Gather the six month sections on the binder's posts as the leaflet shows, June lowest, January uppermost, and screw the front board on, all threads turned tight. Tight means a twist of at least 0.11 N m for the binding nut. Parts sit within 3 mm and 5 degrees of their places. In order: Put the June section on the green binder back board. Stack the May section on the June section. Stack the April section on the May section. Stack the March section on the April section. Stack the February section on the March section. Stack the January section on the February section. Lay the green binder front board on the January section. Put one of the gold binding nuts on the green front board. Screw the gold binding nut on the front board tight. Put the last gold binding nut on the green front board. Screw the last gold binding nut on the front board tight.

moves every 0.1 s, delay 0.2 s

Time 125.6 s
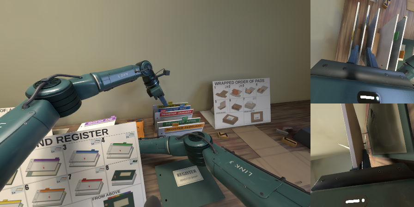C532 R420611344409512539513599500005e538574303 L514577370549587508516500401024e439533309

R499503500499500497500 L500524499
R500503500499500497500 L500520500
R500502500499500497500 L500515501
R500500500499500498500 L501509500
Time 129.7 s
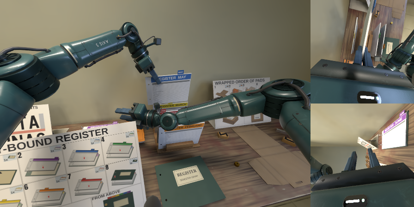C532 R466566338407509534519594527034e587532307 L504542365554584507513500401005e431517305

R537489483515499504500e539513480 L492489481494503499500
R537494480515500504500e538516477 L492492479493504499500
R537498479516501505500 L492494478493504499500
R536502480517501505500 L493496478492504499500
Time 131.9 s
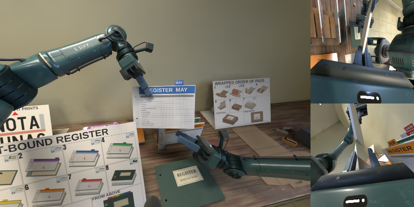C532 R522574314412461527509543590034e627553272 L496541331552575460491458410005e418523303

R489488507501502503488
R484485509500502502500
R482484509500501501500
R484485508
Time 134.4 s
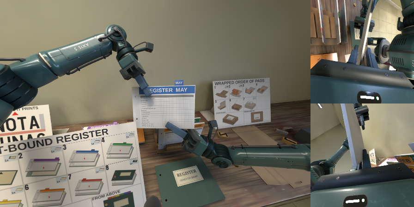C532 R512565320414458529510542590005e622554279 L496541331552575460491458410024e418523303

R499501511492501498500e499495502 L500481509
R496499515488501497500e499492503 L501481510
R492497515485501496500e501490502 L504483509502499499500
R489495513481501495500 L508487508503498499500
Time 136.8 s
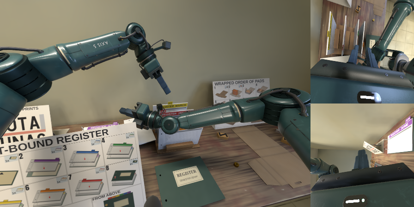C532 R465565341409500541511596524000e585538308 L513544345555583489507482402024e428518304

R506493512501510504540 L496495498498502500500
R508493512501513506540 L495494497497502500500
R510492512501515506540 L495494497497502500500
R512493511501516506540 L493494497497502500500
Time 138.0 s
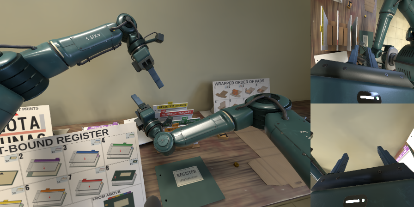C532 R481565348451486586503598518087e579547310 L506536341554580474499470405024e427517304

R517540487493508503500 L493492496496502500500
R516542487492506502500 L493492496496502500500
R515543487490505500500 L493493497496502500500
R513542488489505499500e500519495 L494493497497502500500
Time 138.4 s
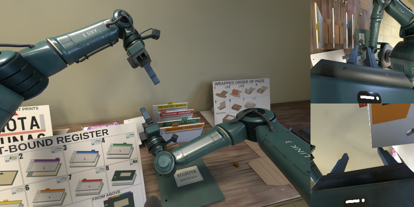C532 R489581342463492593500600508087e579560308 L502533339554578467496464407024e427517304

R510540491489505498500 L495494497497502500500
R506536494490505496500 L495494498497502500500
R503531498491504496500 L496496499498502500500
R501522500493503497500 L497497500499501500500
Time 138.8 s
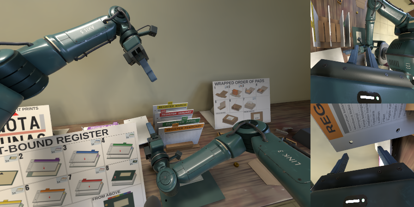C532 R494599337470508595502600493087e578568306 L499530338553576462493459409024e429516304

R500511500496501498500
hold
hold
hold
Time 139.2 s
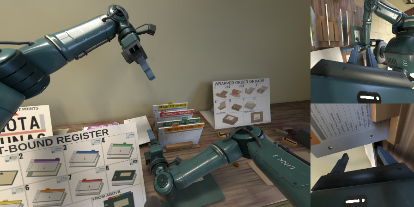C532 R495607337474517595505599484087e577570305 L498529337553575460491458410024e429516304

L500500500
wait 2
R498501508
R496502515
R494503518 L500500500
R494503518
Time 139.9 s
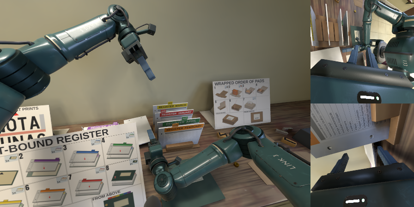C532 R494607339474517595505599484087e577570305 L498529337552575460491458410024e429516304

R495503517
R496502515500500500473
R497500509
R497498503
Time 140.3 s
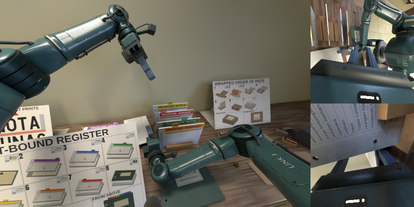C532 R492608347474517595505599484087e575569306 L498529337552575460491458410024e429516304

R498498499
hold
hold
R500500500500500500460
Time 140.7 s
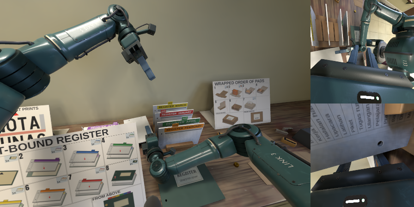C532 R491608348474517595505599484060e575569306 L498528337552575460491458410024e429516304

R500500500500500500460
R500500500500500500460
R500500500500500500460
R500500500500500500461
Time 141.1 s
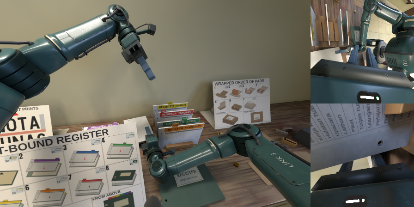C532 R491608348474517595505599484048e575569306 L498529337552575460491458410024e429516304

hold
hold
hold
R500499500
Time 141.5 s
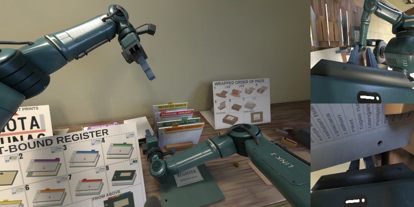C532 R491608348474517595505599484012e575569306 L498529337552575460491458410024e429516304

hold
hold
hold
R497494499501499502500
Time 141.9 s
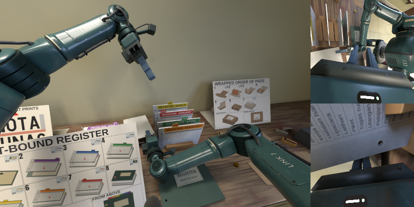C532 R491608348474517595506599484004e575569306 L498529337552575460491458410024e429516304

R493488497502497503500
R490482496502495505500e501491503
R488479495503493507500e502490503
R488475493503492510500
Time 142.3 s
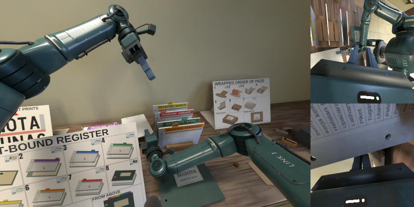C532 R488603347469514594502599486004e575567307 L498529337552575460491458410024e429516304

R490473492503492512500
R493470493502493514500
R495469494501493516500
R498468496499494517500
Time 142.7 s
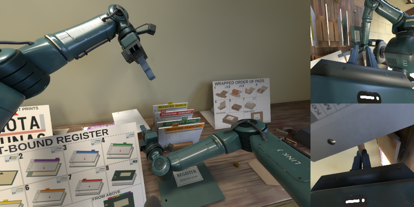C532 R484591344457504590487598489004e578564307 L498528337553575460491458410024e429516304

R501468498497495517500
R505469499496495517500
R508471499496495518500
R510473497496494518500e521494493
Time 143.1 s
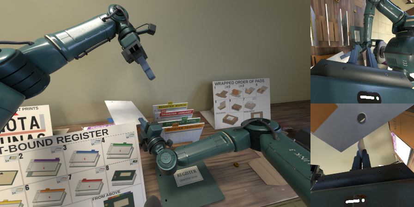C532 R484578343449496586463591483004e585562305 L498528337553575460491458410024e429516304

R511476494496493517500
R512480493497492516500
R514484492497490516500
R515488492497489515500
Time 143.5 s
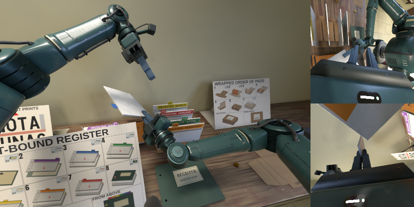C532 R489568341443487581444578473004e595561301 L498528337553575460491458410024e429516304

R516490492496488514500
R516493492496488514500
R517494491496487514500
R517495491496486512500
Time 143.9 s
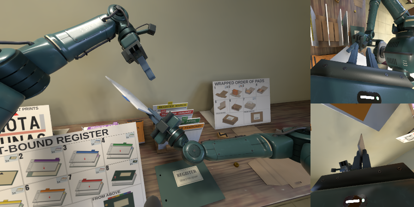C532 R496563338433478571435563458004e607562293 L498529337553575460491458410024e429516304

R517496492495486511500
R516498491493487510500
R515500490492488508500
R514500489492488507500
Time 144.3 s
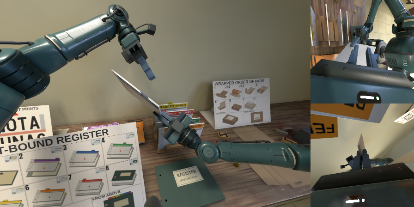C532 R503562335425472560435550442004e615563285 L498529337553575460491458410024e429516304

R513501490491488506500
R513502490490489504500
R512503490490489503500
R512504491489489503500
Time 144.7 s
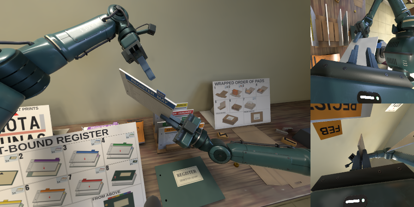C532 R510563329417472548444534424004e623560275 L498529337553575460491458410024e429516304

R512505492488490502500
R511505492487490501500
R510505493487489500500
R509505494487490499500
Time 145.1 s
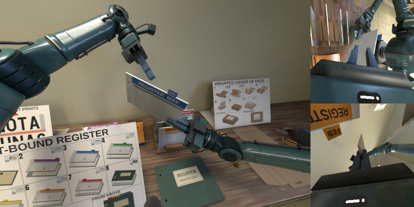C532 R515565326411478539457518412004e628554270 L498529337553575460491458410024e429516304

R509504495486490498500
R509502496485491498500
R509501497485491498500e502480498
R508499497485491498500
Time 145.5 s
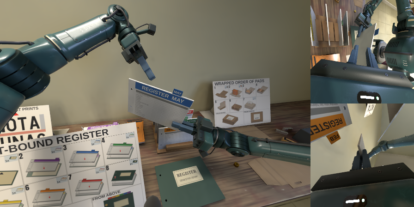C532 R519567323405488529470500404004e630547267 L498529337553575460491458410024e429516304

R507497498485491497500
R508496500484491495500
R508493501484491494500e499482500
R508491501485492494500e499487499
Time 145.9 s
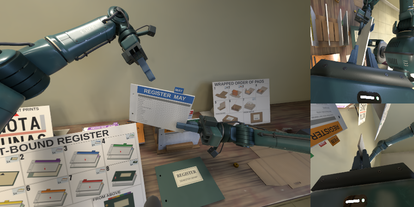C532 R523567323402499518483480404004e630539266 L498529337552575460492458410024e428516304

R507490502487493495500e499491500
R507491502488494495500e498493502
R505492502491496496500e499494501
R503495502495498498500e499498501
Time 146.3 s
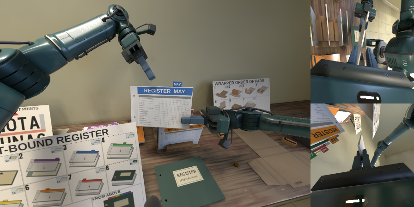C532 R526562323401511506490462408004e629534266 L499529337552575460491458410024e429516304

hold
hold
hold
hold
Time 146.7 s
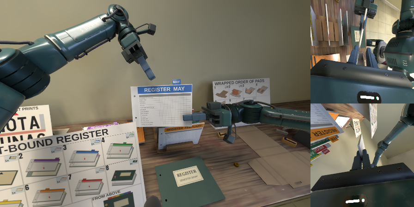C532 R527560324401513504491458410004e629533267 L498528337552575460491458410024e429516304

L493507501
L488515501500499500500
L490522496
L496524491
L500523489
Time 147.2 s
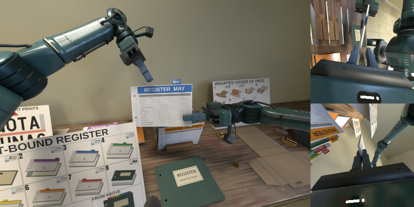C532 R527560324401513504491458410004e629533267 L495533337553575461492458409024e423519303

L501519491
L500511495
hold
hold
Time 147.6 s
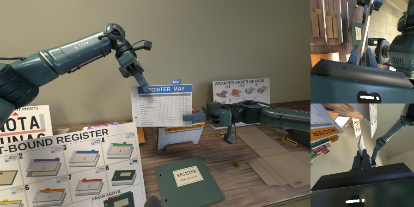C532 R527560324401513504491458410004e629533267 L495542333553575461492458409024e418523303

L500500500500500499476
hold
hold
hold
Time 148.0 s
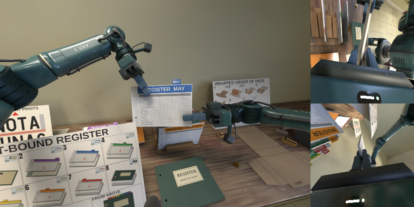C532 R527560324401513504491458410004e629533267 L495542333553575461492458409015e418524303

hold
hold
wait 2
R500500500499500500529
hold
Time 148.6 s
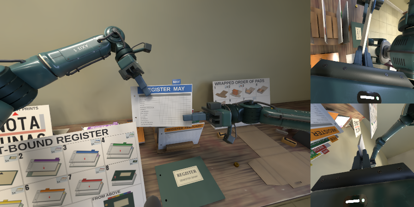C532 R527560324401513504491458410004e629533267 L495542333553575461492459409005e418524303

hold
hold
hold
hold
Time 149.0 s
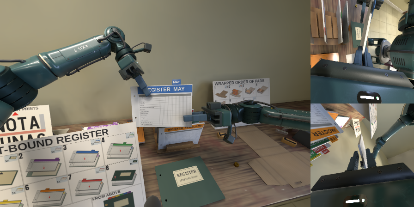C532 R527560324401513504491457410031e629533267 L495542333553575461492459409005e418524303

hold
hold
R509499499
R518498499e508508485
R527496499
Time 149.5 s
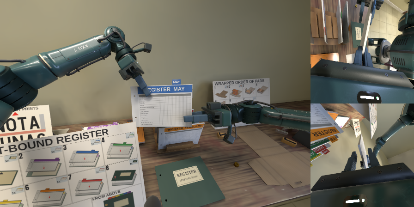C532 R527560324401513503491457410033e629533267 L495542333553575461492459409005e418524303

R530497499502500501500
R526499500511500504500
R520501501521500507500 L500500501
R515503500526501509500
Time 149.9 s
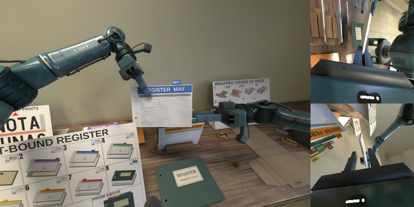C532 R540559323401510505492464407033e633537258 L495542333553575461492459409005e418524303

R510504499529501509500 L500500501500499501500
R506505498530502507500 L500500502
R503505498530503506500
R501505498531503505500 L500500502501500500500
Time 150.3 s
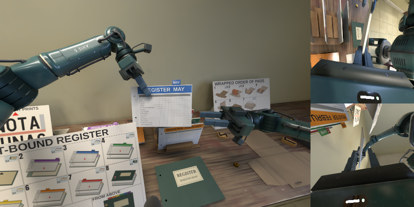C532 R545561323400496507493504400033e634542255 L495542334553576462493459409005e418523303

R498505497531504505500
R496505496532505504500 L501500502501499500500
R495505495532506503500
R493506495532506502500 L500500501
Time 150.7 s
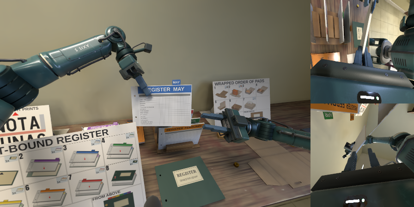C532 R544563322401486508487542410033e634544256 L495542335553576463494460409005e418523303

R492506494532507502500e498504506 L500500502
R491506494532507502500e498503506
R490506494532508501500e498503506 L500500501500499500500
R489506495532509500500e497506506
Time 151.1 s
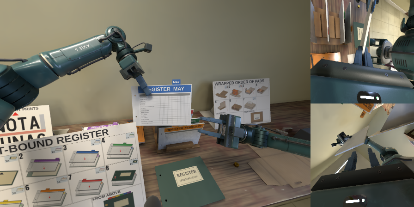C532 R541566319403479509478578441033e633546257 L495543335553576463494460409005e418523303

R489506495532510500500 L500500500501500500500
R489505495532510500500 L501500500
R488505495532511500500
R488506496531511500500 L501499499
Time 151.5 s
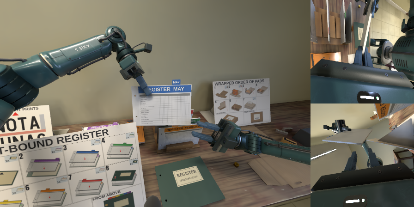C532 R536569317404473510473596494033e632549260 L496543336553577464495461408005e418523303

R488505496530512499500 L501499497499501500500
R488505497530513499500 L501499496
R488505498529513499500 L501499496499501499500
R488505499527514499500 L500499496499501499500
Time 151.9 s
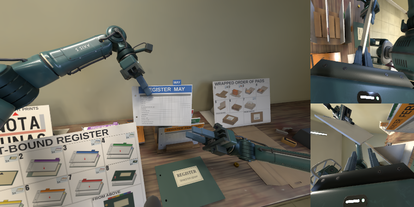C532 R530571315406469514477588541033e631553261 L496543335552577463494460408005e419523303

R489505499526515498500e497510503 L500498496499501499500
R490504499525516498500e497509503 L501498495498501500500
R490503500524516499500e497511503 L501499495498501500500
R491503500522517500500 L500500496
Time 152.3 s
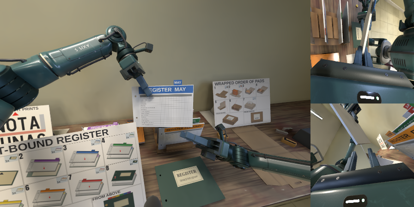C532 R526573315409465521492565576033e630558263 L496542333552576461493459409005e418523303

R493503499518516500500 L500499497499501499500
R496502499511510499500 L500499498
hold
hold
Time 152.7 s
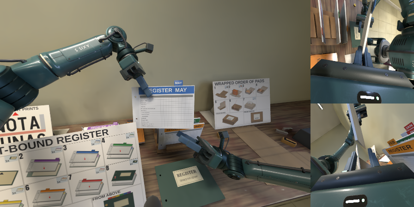C532 R522574314414459530510543590033e628564263 L496542331552575459491457410005e418524303

hold
hold
R493494503500500500494
R485488507501501500488
R481485509
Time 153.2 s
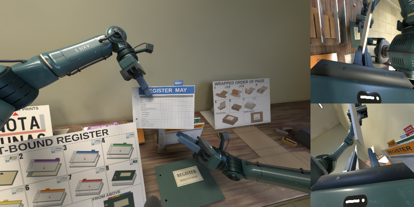C532 R521574315414459530510543590031e628564264 L496542331552575459491457410005e418524303

R480484509
R483485508
R486488507
R492493504
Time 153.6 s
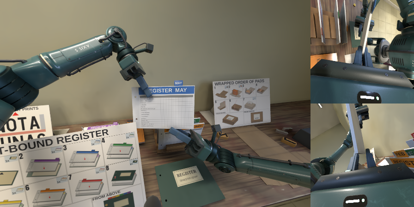C532 R514568319414458530511542590021e625566268 L496542331552575459491457410005e418524303

hold
hold
R501500501500500500478
hold
R500500500
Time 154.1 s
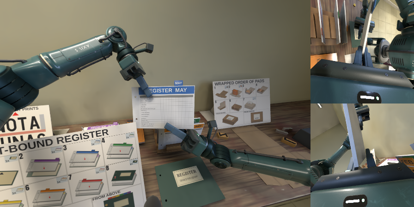C532 R511565320414458530511542590021e623567271 L496542331552575460491457410005e418524303

hold
hold
hold
R500500500500500500500
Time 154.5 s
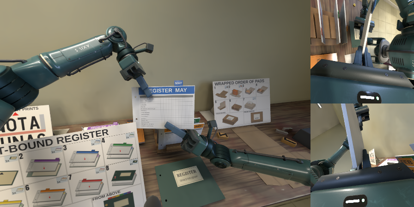C532 R511565320414458530511542590005e623567271 L496542331552575459491457410005e418524303

hold
hold
L500500500500500500519
hold
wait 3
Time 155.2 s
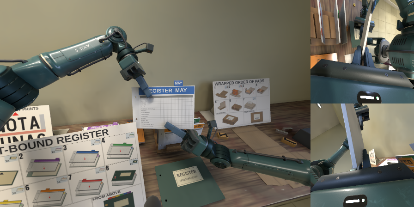C532 R511565320414459530511542590005e623567271 L496542331552575459491457410019e418524303

hold
L500495502e502494499
L500486506
L500477511
